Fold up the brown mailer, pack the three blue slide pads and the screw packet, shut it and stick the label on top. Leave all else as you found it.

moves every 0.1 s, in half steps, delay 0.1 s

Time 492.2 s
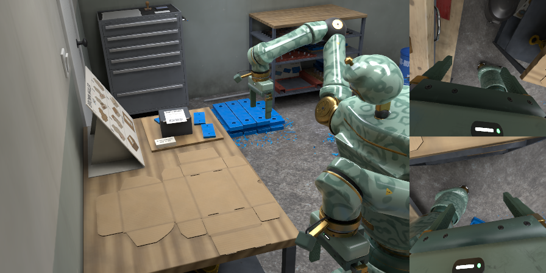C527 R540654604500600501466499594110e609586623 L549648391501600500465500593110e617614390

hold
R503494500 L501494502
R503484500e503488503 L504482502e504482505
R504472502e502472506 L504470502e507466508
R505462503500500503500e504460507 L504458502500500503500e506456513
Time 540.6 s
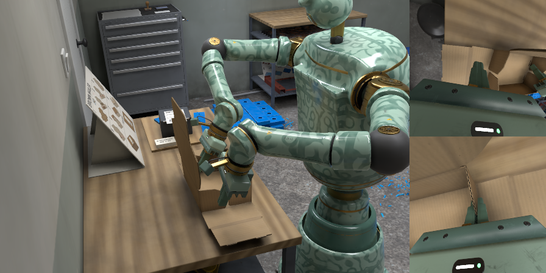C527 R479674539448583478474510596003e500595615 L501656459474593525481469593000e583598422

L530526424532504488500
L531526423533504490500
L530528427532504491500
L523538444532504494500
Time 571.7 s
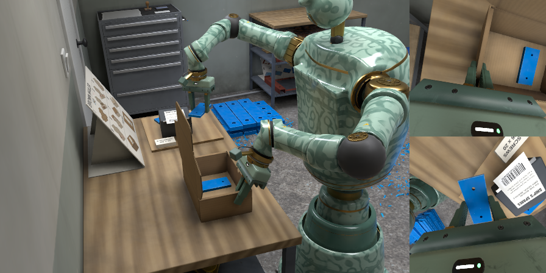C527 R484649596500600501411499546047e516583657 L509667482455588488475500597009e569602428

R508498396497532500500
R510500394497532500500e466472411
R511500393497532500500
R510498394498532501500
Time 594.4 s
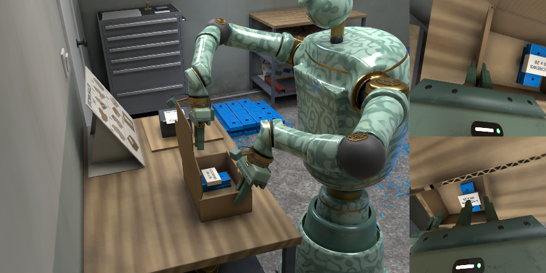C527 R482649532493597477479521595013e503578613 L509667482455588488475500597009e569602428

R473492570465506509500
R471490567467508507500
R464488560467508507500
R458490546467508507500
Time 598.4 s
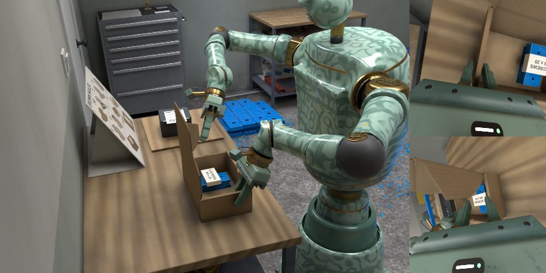C527 R487646539470570435480562576032e507592645 L509667482455588488474500597022e569602428

R522512510536500511500 L514426480515500503500
R522514510538500510500 L506448461525500505500
R519512507538502510500 L501462446533502508500
R518512506536502511500 L499470440536502508500
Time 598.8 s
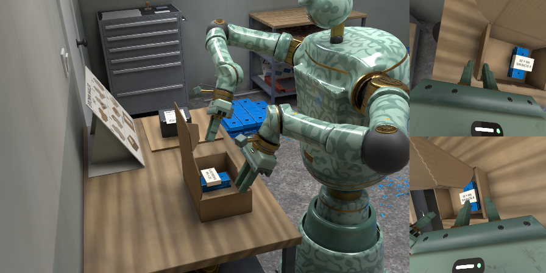C527 R491649541464582455476538589032e505583634 L511653478453588497474489596022e582597423

R520518502535500510500 L489474441536500506500
R517524496535500510500 L479478444537500503500
R512536490531502508500 L463484448536502498500
R507546489521502506500 L447488451534504497500
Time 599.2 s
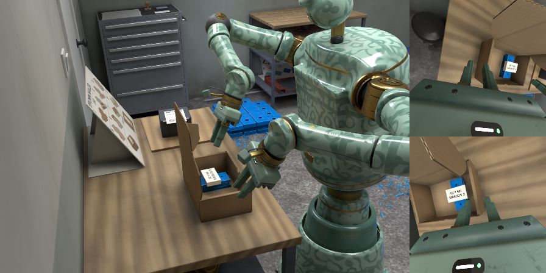C527 R495653541457588478474511596032e505575617 L509647465449583522476462589022e600600418

R499560493511500504500 L432490458533502501500
R495566497 L422490464531500508500
R496544498 L416492469529496515500
R500514500500500500500 L420492474524494519500
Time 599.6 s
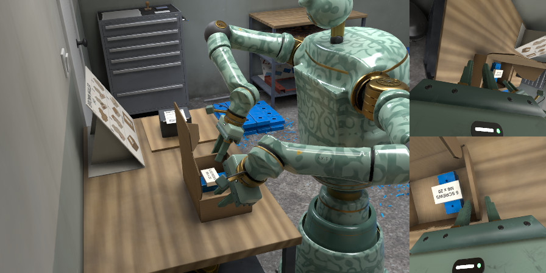C527 R495665539454588488475500597032e503580606 L495645455449575543477440577022e594602419

L447494485513496515500e470508508
L478496495505498509500
hold
L500500503
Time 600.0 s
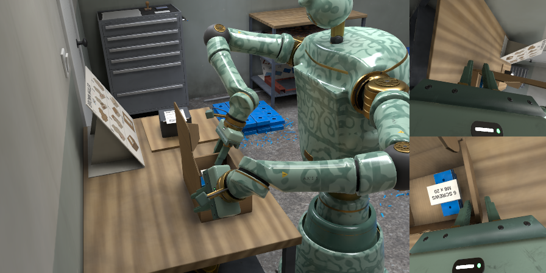C527 R495667539454588488475500597032e503581605 L483644451441563550482429568022e587604421

hold
hold
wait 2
L503498503
hold
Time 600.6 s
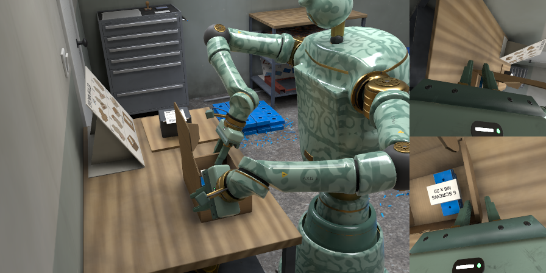C527 R495667539454588488475500597032e503581605 L482644451441563550482429569022e587604421

L504498502
hold
hold
hold
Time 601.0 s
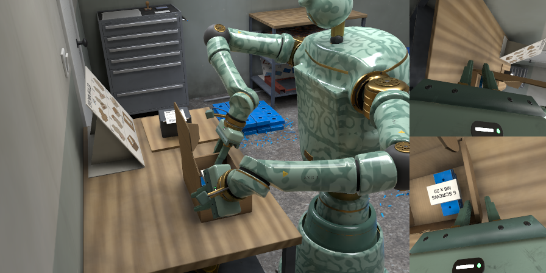C527 R495667539454588488475500597032e503581605 L483644452441563550482429569022e587604421

R498498501500500500468 L500498500500500500478
R498498501500498500500 L500498506
L495500525
L491502548
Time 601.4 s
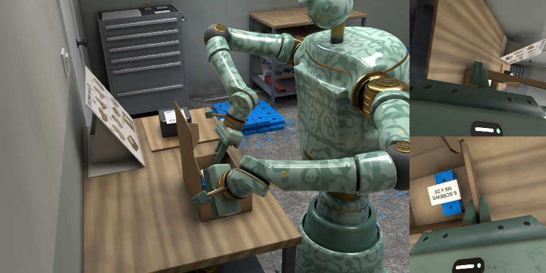C527 R494667539454588488474500597009e503581605 L483644453441563550482429569000e587604421

L490500559500498500500
L493500556
L521500540
L551500525
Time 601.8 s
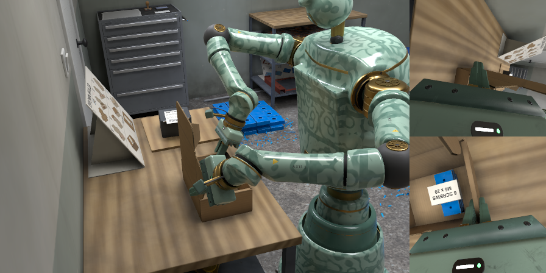C527 R494667539455588488474500597009e503581606 L481644464440563549481430568000e584604422

L559498529
L551498541
L537498552
L522498560
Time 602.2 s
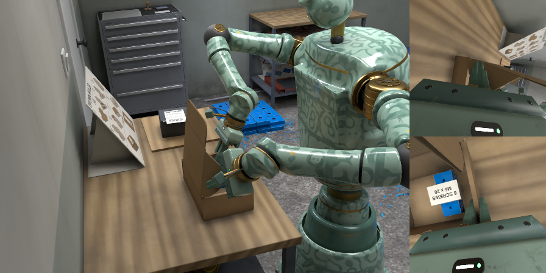C527 R495667539455588487473501596009e503582606 L493644473440563549481430568000e593603419

L503498566e477490504
L488498566e458490510
L473498560e446492514
L459498554
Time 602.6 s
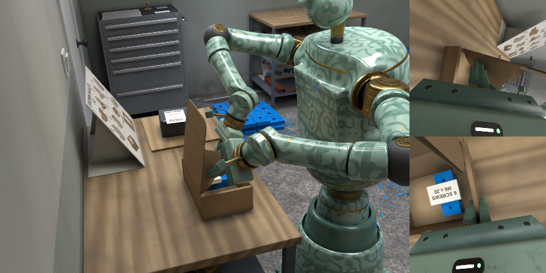C527 R495667539455588487474501597009e503582606 L492644484440563549481430568000e588601420

L448500537
L446500523
L465498512501500502500
L496498501
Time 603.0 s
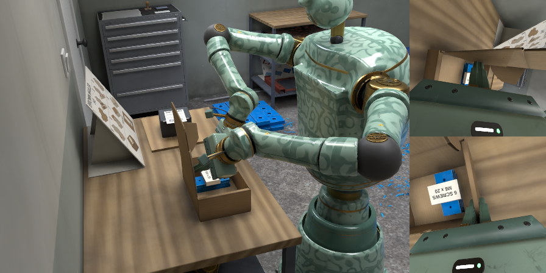C527 R494667539454588489475500597009e503581605 L482644491440564549481429568000e575601425

L542498485
L580498471
L587498451
L574498442497502500500
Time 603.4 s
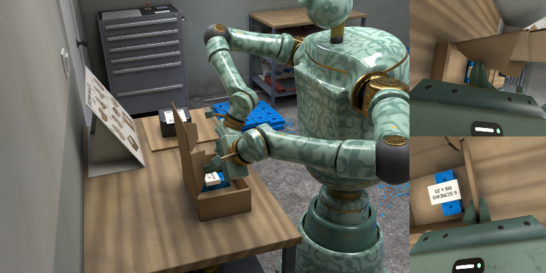C527 R494667539454588488474500597009e503581605 L493644487440563549482429568000e583601422

L547490457487510500500
L524482482477516504500
L510476499470520505500
L504472505470520505500
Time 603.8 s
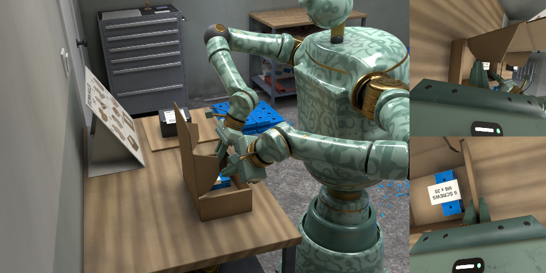C527 R495667539454588488474500597009e503581605 L502641479442567546489437577000e596601419

L502472506470520505500
L505472506470520505500
L505472506468522506500e481474506
L502470506468522506500
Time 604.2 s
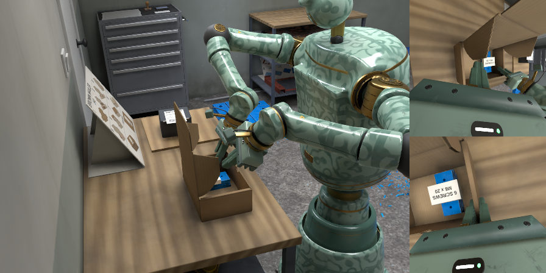C527 R494667539454588488474500597009e503581605 L502634481446575538507460591000e592596420

L502470506470520505500
L502472506470520505500
L502472506471520506500
L504470505470520508500
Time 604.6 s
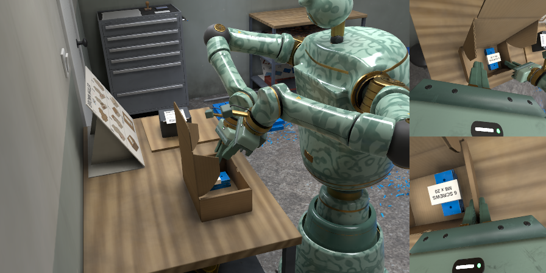C527 R494667539454588488474500597009e503581605 L503629482448580529521479595000e588592421

L504470505468520506500
L502470506470520505500
L502470506470520505500
L502470506470520505500
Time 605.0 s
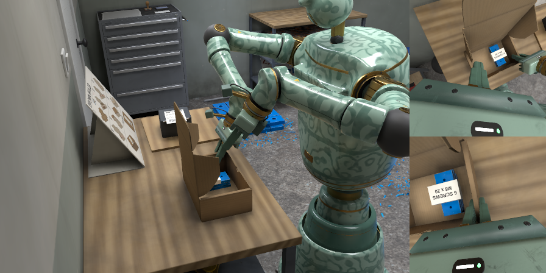C527 R494667539454588488474500597009e503581605 L503622483447583517539506592000e583585424

L502472506471520506500
L501474504474518507500
L501482502483510504500
L501492502493504501500
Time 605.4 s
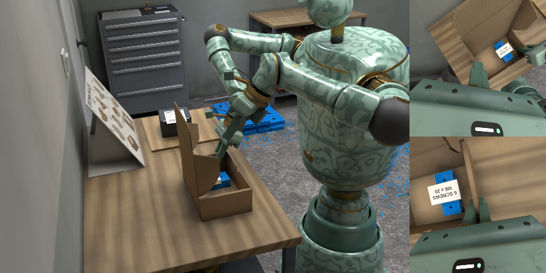C527 R494667539454588488474500597009e503581605 L503617483446584509549523584000e581582425

L501498502497502500500
hold
hold
L484486506489508502540
